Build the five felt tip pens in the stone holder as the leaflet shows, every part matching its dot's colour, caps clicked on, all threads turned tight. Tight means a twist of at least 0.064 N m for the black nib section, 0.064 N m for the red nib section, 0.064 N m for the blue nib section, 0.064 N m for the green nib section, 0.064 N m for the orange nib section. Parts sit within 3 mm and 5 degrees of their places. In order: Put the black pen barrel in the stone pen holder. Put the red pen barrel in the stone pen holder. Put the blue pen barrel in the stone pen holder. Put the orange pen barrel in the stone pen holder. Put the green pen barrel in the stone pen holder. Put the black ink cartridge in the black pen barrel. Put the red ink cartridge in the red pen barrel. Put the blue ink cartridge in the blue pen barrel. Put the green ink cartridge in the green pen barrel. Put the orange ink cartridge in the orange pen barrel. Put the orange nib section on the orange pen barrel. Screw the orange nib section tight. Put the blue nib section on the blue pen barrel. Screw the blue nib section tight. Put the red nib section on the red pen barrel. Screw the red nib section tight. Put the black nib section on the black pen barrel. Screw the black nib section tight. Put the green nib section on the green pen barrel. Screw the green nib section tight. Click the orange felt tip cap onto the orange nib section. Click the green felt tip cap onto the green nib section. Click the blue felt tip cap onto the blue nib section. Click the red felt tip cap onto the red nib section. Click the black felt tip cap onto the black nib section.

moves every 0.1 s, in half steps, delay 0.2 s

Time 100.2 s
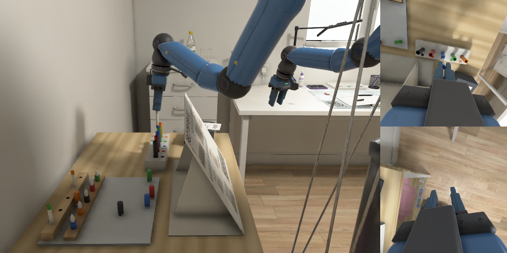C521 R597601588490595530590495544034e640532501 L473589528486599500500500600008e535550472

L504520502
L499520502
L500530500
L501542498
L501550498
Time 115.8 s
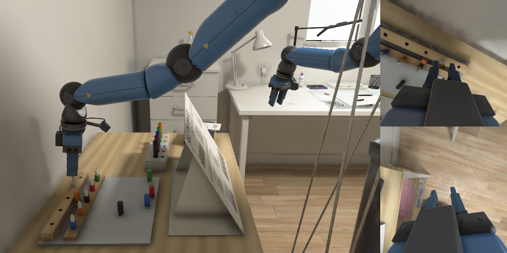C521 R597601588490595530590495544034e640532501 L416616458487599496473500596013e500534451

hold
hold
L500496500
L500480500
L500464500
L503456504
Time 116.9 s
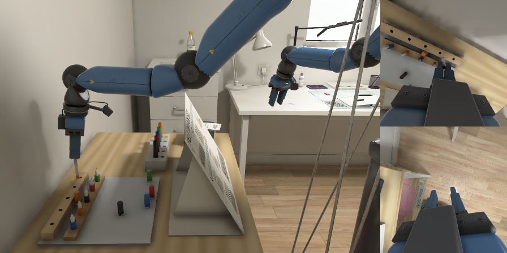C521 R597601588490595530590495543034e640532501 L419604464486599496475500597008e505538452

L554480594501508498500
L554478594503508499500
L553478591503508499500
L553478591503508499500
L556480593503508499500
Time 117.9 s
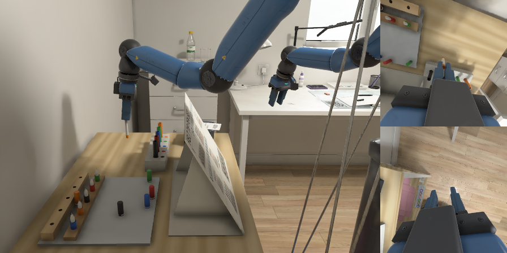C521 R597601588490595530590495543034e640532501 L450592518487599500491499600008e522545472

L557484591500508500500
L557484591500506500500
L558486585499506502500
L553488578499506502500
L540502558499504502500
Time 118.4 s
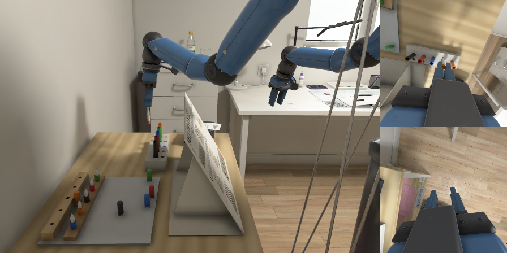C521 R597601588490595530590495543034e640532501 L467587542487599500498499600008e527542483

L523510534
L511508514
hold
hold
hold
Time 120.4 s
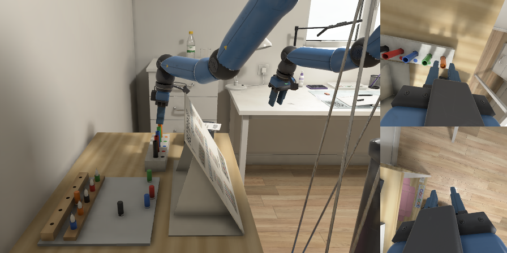C521 R597601588490595530590495544034e640532501 L473609551486599500500500600028e529540488

hold
hold
L497486496500500500506
L492476489500498500500
L477482470499492497500
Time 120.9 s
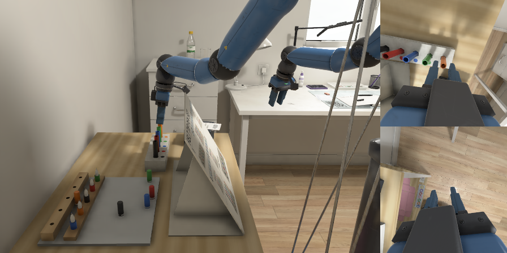C521 R597601588490595530590495544034e640532501 L473608551486599500500500600028e529540488

L462496447499486493500
L449508428497480492500
L442516415497476492500
L442516411499474493500
L444514407499474493500
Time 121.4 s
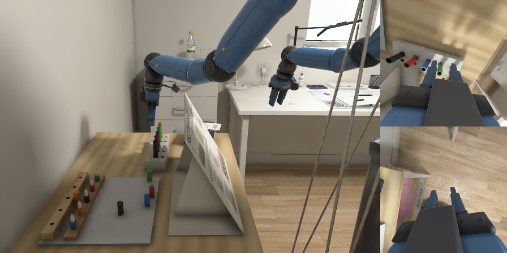C521 R597601588490595530590495544034e640532501 L462608536492600497485502599034e523541482

L447514404499476493500
L449510405498476495500
L453508402497476496500
L455506402499474497500
L459506399498474499500
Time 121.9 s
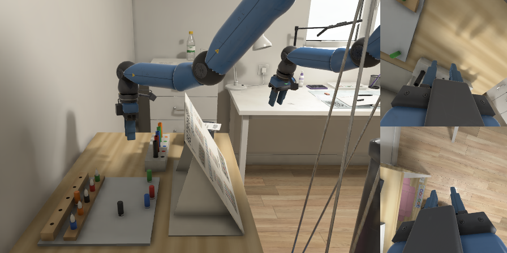C521 R597601588490595530590495544034e640532501 L448611512499600495464504593034e517541474

L462504398498476499500
L464502397498476499500
L469502397498476499500
L472500394498476499500
L475500394500474500500
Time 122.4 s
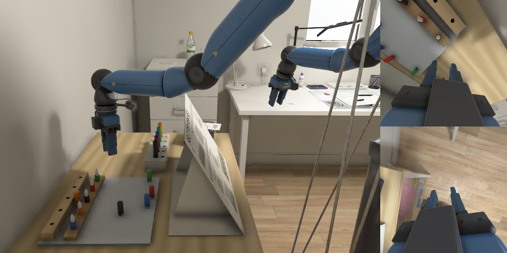C521 R597601588490595530590495544034e640532501 L436613481502600494441506580034e510541460

L479500394502474501500
L484498394502476501500
L488498394502476501500
L491498393503474504500
L495502399503476504500
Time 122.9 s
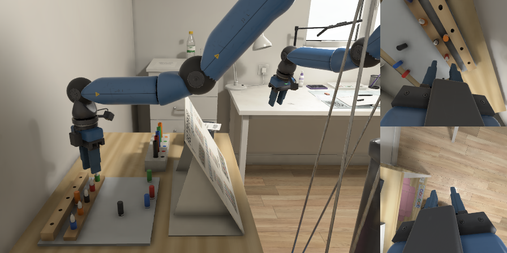C521 R597601588490595530590495544034e640532501 L431613451503600497423504564034e508541447

L497506407503478504500
L498512432503484504500
L500516460501490503500
L500510482
hold
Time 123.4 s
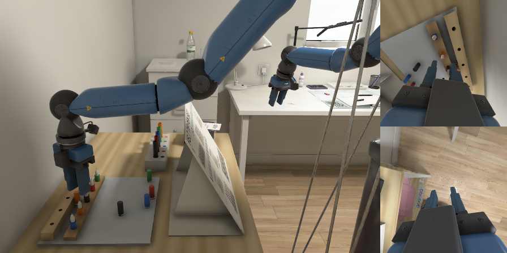C521 R597601588490595530590495544034e640532501 L430615430500600500413500550034e508541438

hold
hold
L500518500
L500536500
L502542501
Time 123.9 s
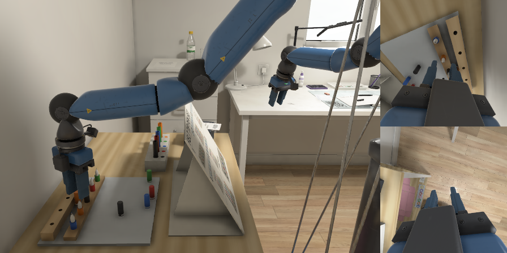C521 R597601588490595530590495544034e640532501 L430616429500600500413500549034e508541437

L500542500
L500540500
L500532500
L500516500
L501504498
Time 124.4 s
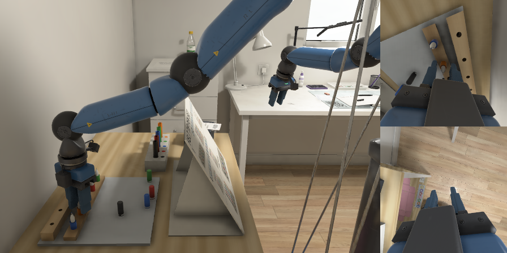C521 R597601588490595530590495544034e640532501 L430628429500600500413500549034e503537436

hold
L500500500500500500466
hold
hold
hold
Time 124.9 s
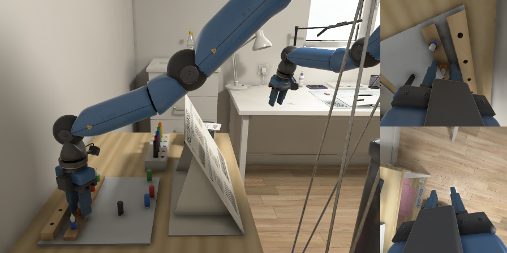C521 R597601588490595530590495544034e640532501 L430629429500600500413500549034e501535436

hold
hold
L500496500
L500480500
L498464504
L493450519500494500500
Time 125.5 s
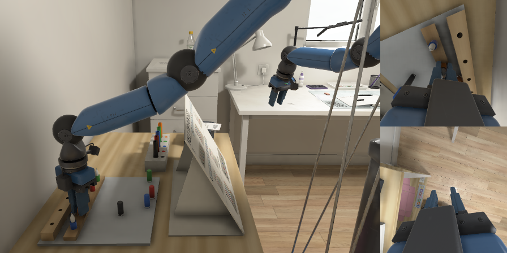C521 R597601588490595530590495544034e640532501 L430629429500600500413500549015e503537436

L487444538497488496500
L482448563496482496500
L478456583496478496500
L486466596496476496500
L499474600496476496500
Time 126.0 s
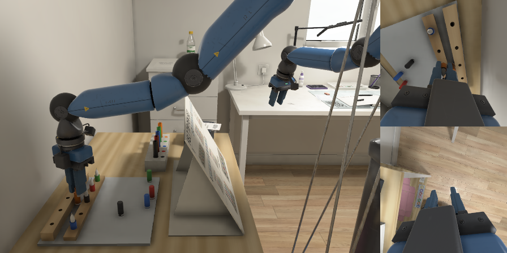C521 R597601588490595530590495543034e640532501 L427615440502600498408503539015e502537443

L512480600496476496500
L524484599497478496500
L534488598497480496500
L541492597498480495500
L545492594498480495500
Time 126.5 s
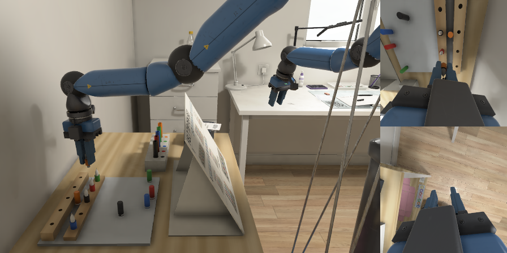C521 R597601588491595530590495543034e640532501 L429609468507600494402508518015e503535456

L545492594499480497500
L546494595500482500500
L549494594500482500500
L548492591500482500500
L547490593501482503500
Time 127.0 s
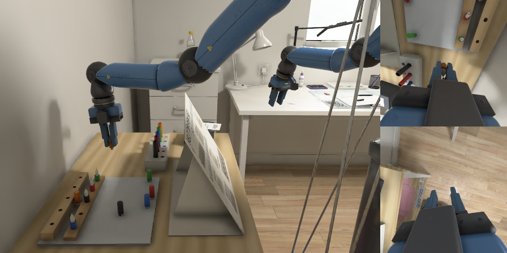C521 R597601588491595530590495543034e640532501 L442607494510599494401510499015e509538467

L547490593503482504500
L549492594503480504500
L548490591503480504500
L548488591502482505500
L548488591502480505500
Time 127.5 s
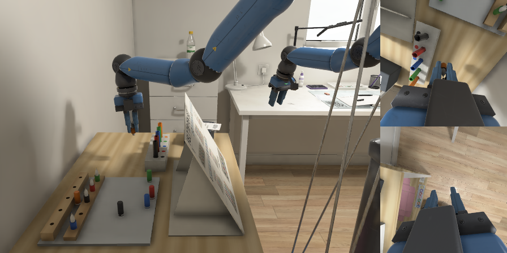C521 R597601588490595530590495543034e640532501 L455605520508600497402507481015e516539477

L549488589501480507500
L549492585501480507500
L546496577504482506500
L533504555504488506500
L520512532501492503500
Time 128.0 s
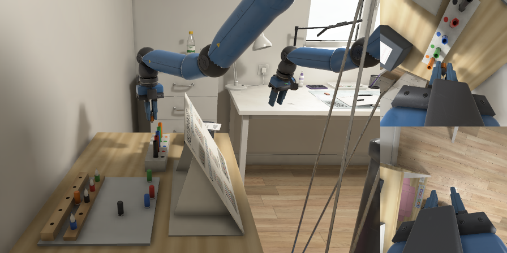C521 R597601588490595530590495543034e640532501 L469602545502600499407501463015e523536488

L508508515502496501500
hold
L501500498
hold
hold
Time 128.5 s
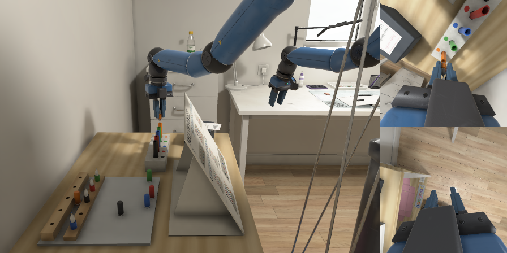C521 R597601588490595530590495544034e640532501 L473604551500600500409500458015e524536490

L501506498
L501512498
L499514497
L498512499
L500510500
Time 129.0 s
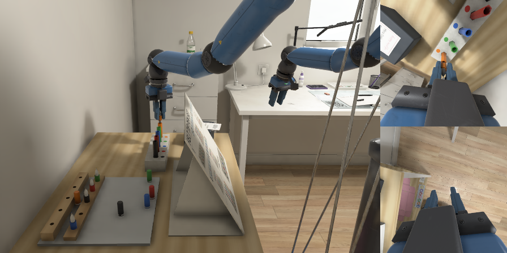C521 R597601588490595530590495544034e640532501 L473606551500600500409500458015e524536490

L503510499
hold
hold
hold
hold
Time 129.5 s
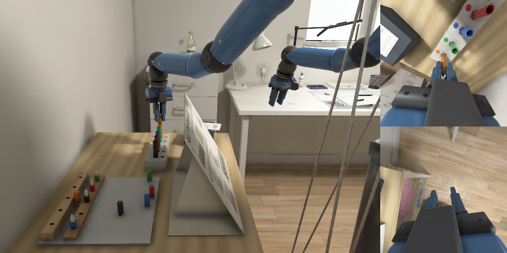C521 R597601588490595530590495544034e640532501 L473608551500600500409500458015e523535490

hold
hold
L500500500
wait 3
L501502498500546500500
L501504498500592500500
L500506500500606500500
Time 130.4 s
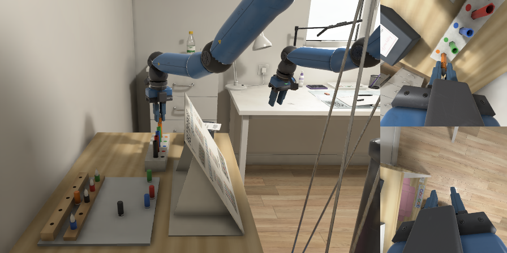C521 R597601588490595530590495544034e640532501 L473608551500600500407500463015e523535491

L500506500500608500500
L500504500500608500500
L500506500500608500500
L500506500500608500500
L501504498500608500500
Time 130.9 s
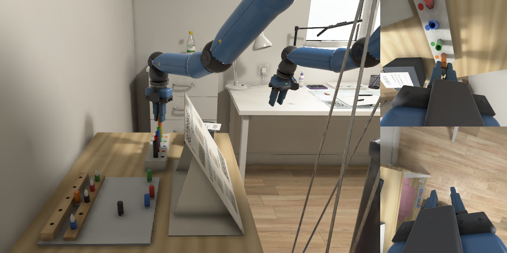C521 R597601588490595530590495544034e640532501 L473608551500600500419500559015e523535491

L501506498500608500500
L500506500500608500500
L500506500498608499500
L500506500498606499500
L501506498501606498500
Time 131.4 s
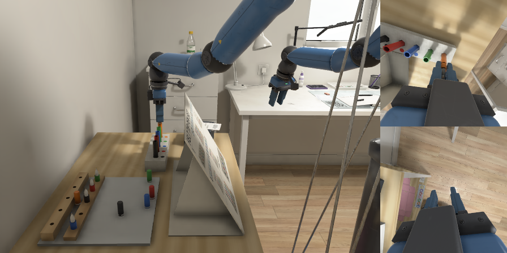C521 R597601588490595530590495544034e640532501 L473608551499600500499500600015e524535491

L501506498501608498500
L501506498500608500500
L501506498500608500500
L500506500500608500500
L500506500500608500500
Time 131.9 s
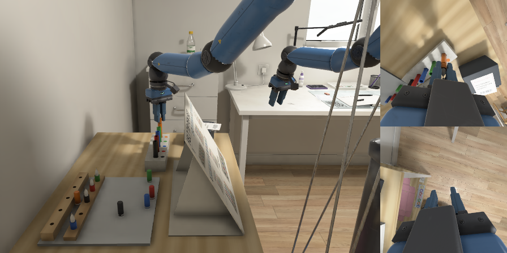C521 R597601588490595530590495544034e640532501 L473608551500600500585500553015e523535491

L501506498500608500500
L501506498500608500500
L500506500498608499500
L500506500498608499500
L501506498500608500500
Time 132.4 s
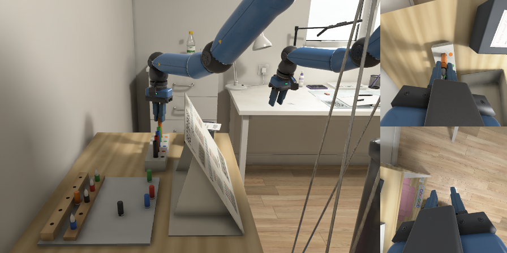C521 R597601588490595530590495544034e640532501 L473608551500600500584500446015e523535491

L501506498500608500500
L501506498500608500500
L501506498500608500500
L501506498500608500500
L501506498498600499510
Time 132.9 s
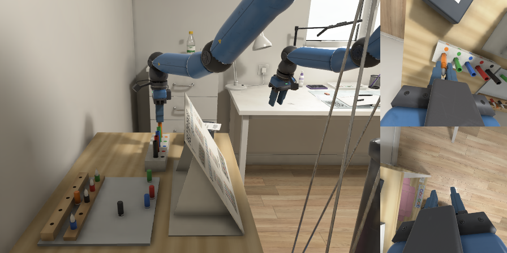C521 R597601588490595530590495544034e640532501 L473608551500600500507500400015e523535491

L501506498498562499508
hold
hold
L500498500500492500500
L500494500500452500500
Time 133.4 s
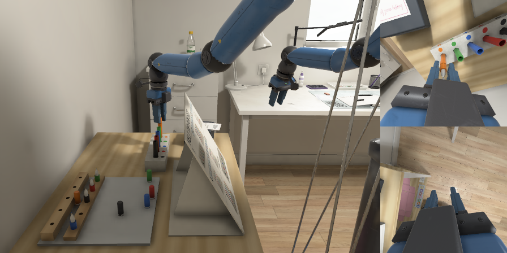C521 R597601588490595530590495544034e640532501 L473609551500600500443500418025e523535491

L500494500500410500500
L500496500500392500500
L500498500500388500500
L500498500499388502500
L501500498499388502500
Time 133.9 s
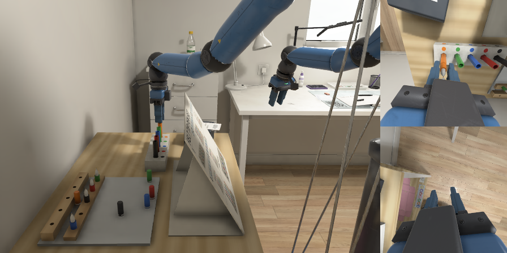C521 R597601588490595530590495544034e640532501 L473608551500600500496500400023e523535491

L501500498500388500500
L500498500500388500500
L500498500500388500500
L500500500500388500500
L500500500500386500500
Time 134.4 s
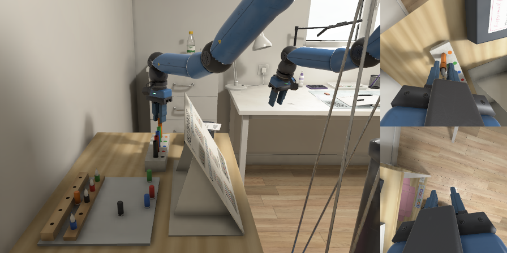C521 R597601588490595530590495544034e640532501 L473608551500600500591500458023e523535491

L500498500500388500500
L501500498500388500500
L501500498500388500500
L500498500500388500500
L500498500500388500500
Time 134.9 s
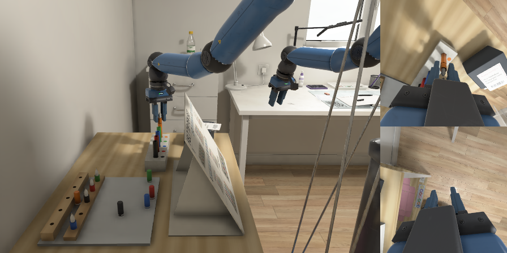C521 R597601588490595530590495544034e640532501 L473608551500600500585500552023e523535491

L500500500500388500500
L500500500500388500500
L500498500500388500500
L500498500500388500500
L501500498500388500500
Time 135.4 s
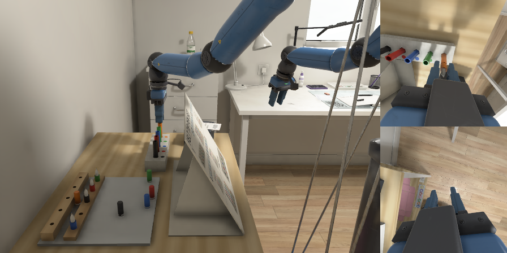C521 R597601588490595530590495544034e640532501 L473608551500600500484500599023e523535491

L500500500500394500485
L500500500500424500500
L500498500500458500500
L501500498500482500500
hold
